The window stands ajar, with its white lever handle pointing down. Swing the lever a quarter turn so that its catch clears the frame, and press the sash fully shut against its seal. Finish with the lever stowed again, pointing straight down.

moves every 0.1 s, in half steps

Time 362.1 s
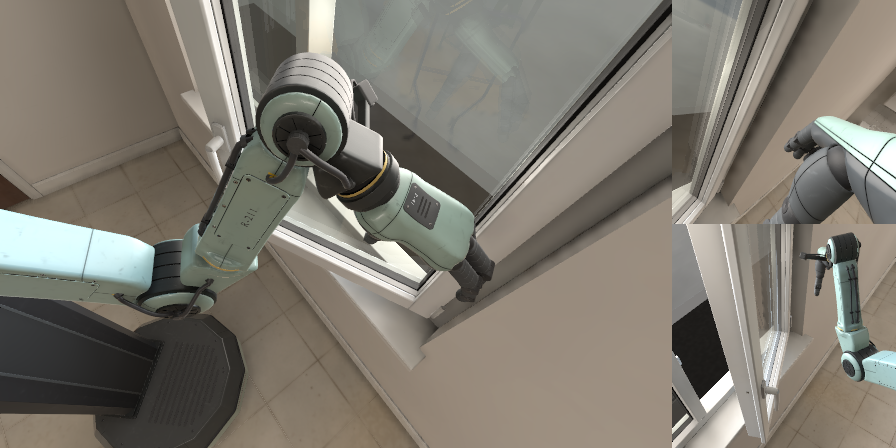C558 R538594298516598507591488460115t519487648i527625649m505626650r484626645e453613293

hold
Rm500498500
Ri497500500m500477498r500488501
Ri495500500m501448482r500451492
Ri493500499m502437455r502431465
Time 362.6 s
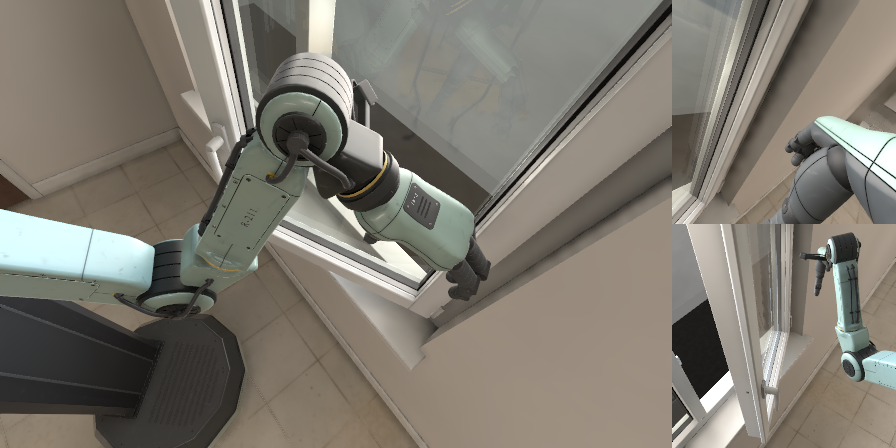C558 R538594298516598507591488460104t519487648i524625649m505596645r484605646e453613293

Rm502456451r503443438
Rm502482466r504475447
Rm501496487
Rm500499492r500500492
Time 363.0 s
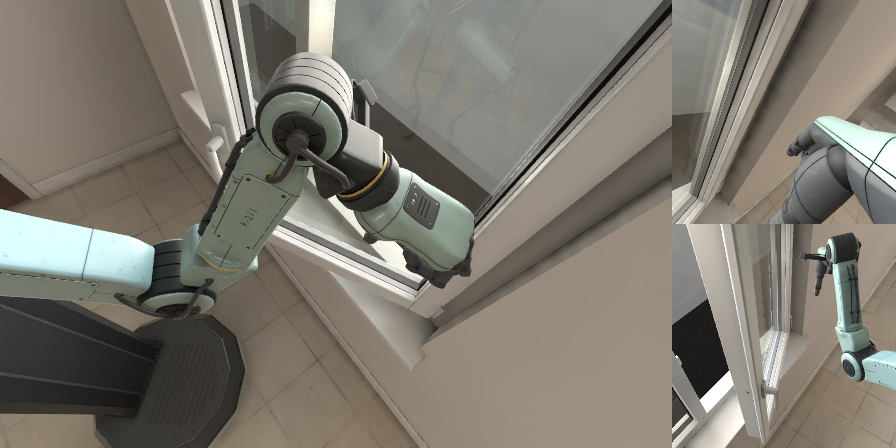C558 R538594298516598507591488460081t520487647i520621650m508553596r487548584e453613293

Ri500501500
R484504496494486495500t500503501i500497500
R460510491485462490500t500507501i500493500
R436516487474444482500t500510501i500491500
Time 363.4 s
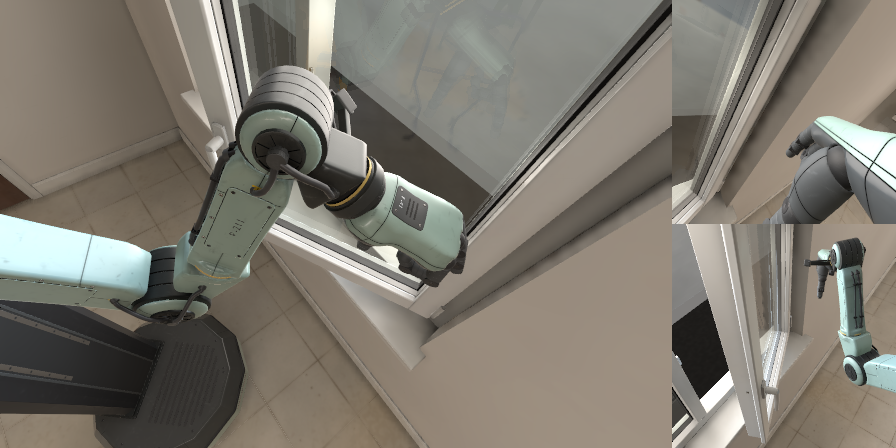C558 R534595297519598503595482473075t520490648i520616650m507552590r487548580e449617291

R417516487467432478500t500510500i500491500
R410518491462426476500t500510500i500490500
R413520500461424474500t500510500i500490500
R419524509462424476500t500511500i500490500
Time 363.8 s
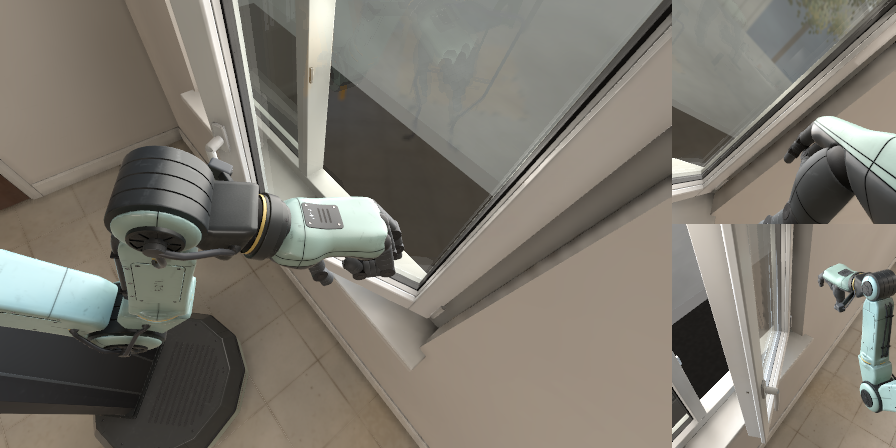C558 R516598295540591491588465533055t520504649i520604650m507552590r487548580e429632282

R426528517464426477500t500511500i500490500
R432532524468426476500t500511500i500489500
R436536529472426477500t500510500i500489500
R439538534477424478500t500510500i500489500
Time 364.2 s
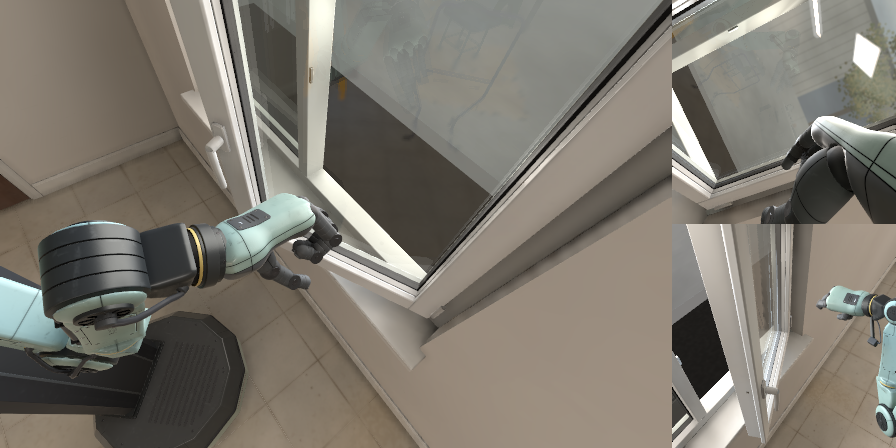C558 R503603299558581495553467578037t520516649i520592650m507552590r487548580e411639277

R440538538483424478500t500510500i500490500
R440540538489426478500t500510500i500495500
R438542539493426475500t500499500
R433544542494424471500t501509498i502487497m500500498r500500498
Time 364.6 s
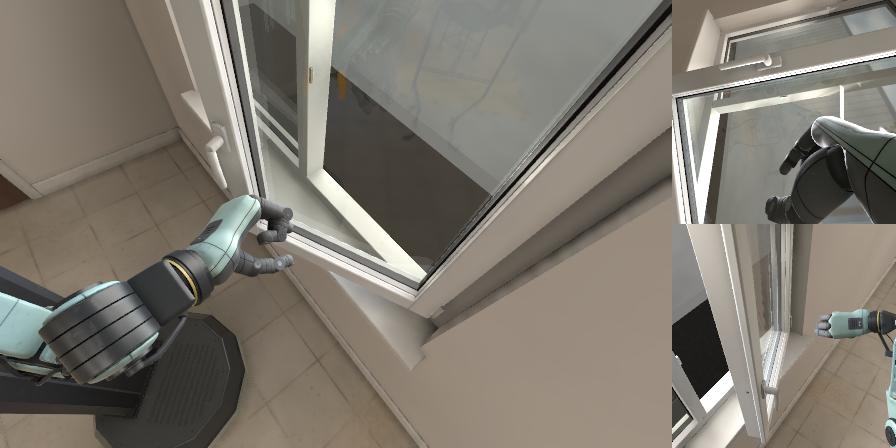C558 R488612310569567526489474596020t520528649i520582650m508552590r487548580e400642275

R428544546497424470500t500502500i500498500m501500500r499500500
R423548549499424467500t500504500r500500501
R418552555502426464500t500506499i500497499m500501500r500500499
R416556562508434464500t500501500i500502500m499500500r501500500
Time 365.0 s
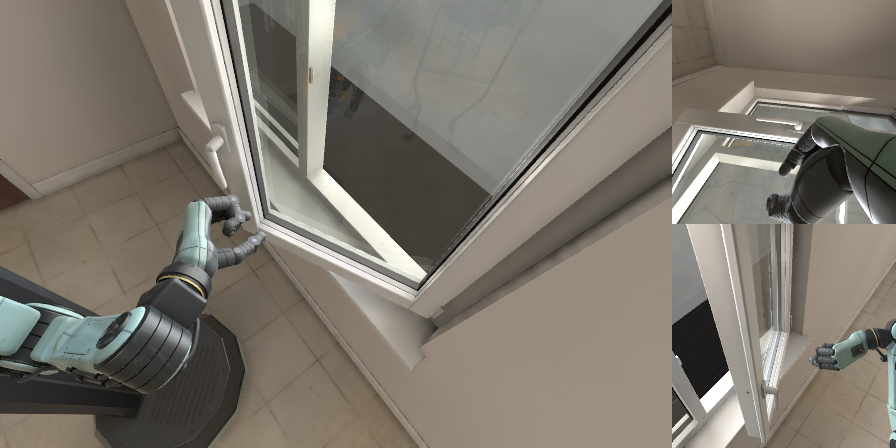C558 R470622323560550563434487574013t520533648i521577650m508552589r487548580e390643277

R417556566515440466500
R419554565522450469500r500500501
R424552561530462473500
R433548555533474478500
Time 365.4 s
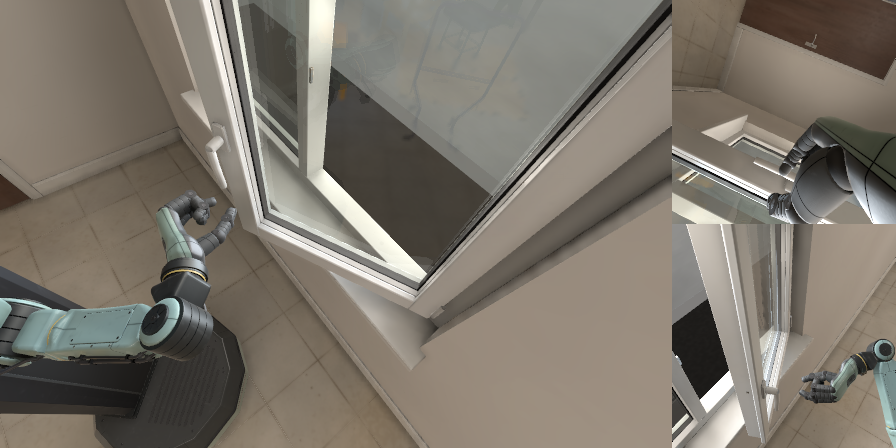C558 R452632338542523588410499543015t520532648i521580650m508552589r487548580e376644279

R444542543531484485500
R453534532526490488500
R465526523519496493500
R482516511510498497500
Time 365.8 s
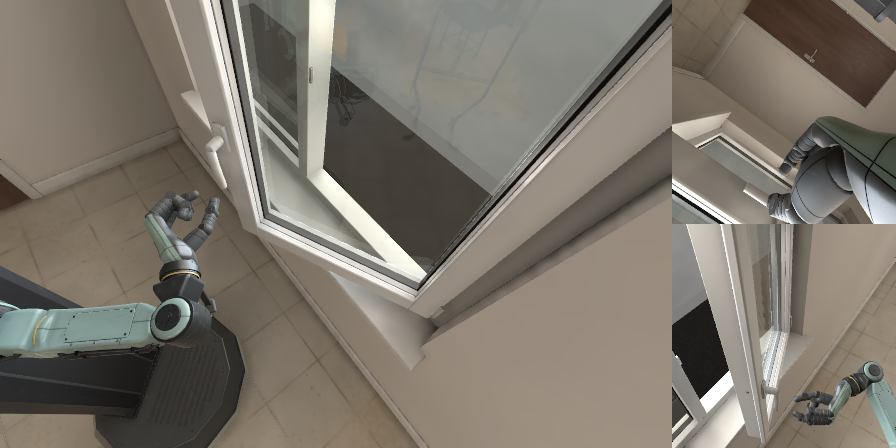C558 R441639347536501593407500536015t520532649i521580650m508552589r487548580e365642278

hold
hold
hold
hold
